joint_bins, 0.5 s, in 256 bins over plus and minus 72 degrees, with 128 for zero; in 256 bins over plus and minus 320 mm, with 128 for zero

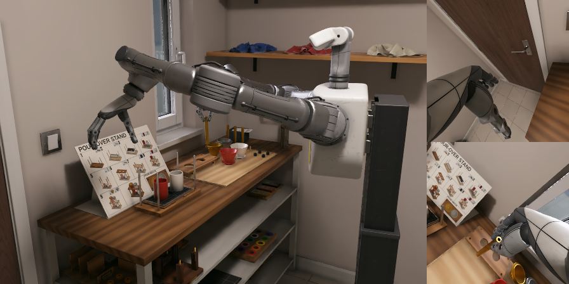R joints 50 69 -33 118 60 -83 50, 654 -330 1146, 0 0 -100, 100 5 0, 5, tips 17 40 134, 26 61 135, 6 62 135, -12 47 60. L joints 98 78 -81 86 -107 87 -107, 677 409 1229, 0 0 -100, -71 -71 0, 104, tips 9 10 133, 25 -112 135, 7 -113 135, -11 -113 131. Torso joints 782. Base. Camera -7 1433 1564, 32 -91 -27, -94 -33 -1

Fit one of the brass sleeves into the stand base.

150 104 113 121 119 113 143 0 128 128 128 128 128 128 128 128 128 128 128 128 128 128 128 128 128 128 128 255 128 128 128 128 128 128 128 128 128 128 128 128 128 128 128 128
